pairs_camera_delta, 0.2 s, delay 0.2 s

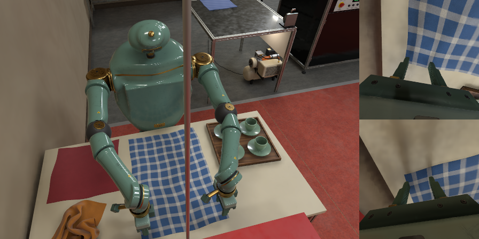R -130 394 947, 3 72 69, -23 -67 71, 50. L 166 341 997, 1 72 70, -25 -67 70, 50. Base. Camera 1774, -2 -72 -69

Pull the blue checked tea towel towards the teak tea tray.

R: position x=+1 y=+14 z=+12 | L: position x=-2 y=+15 z=+11 | base forward=+0 left=+0 turn_left=+0.0
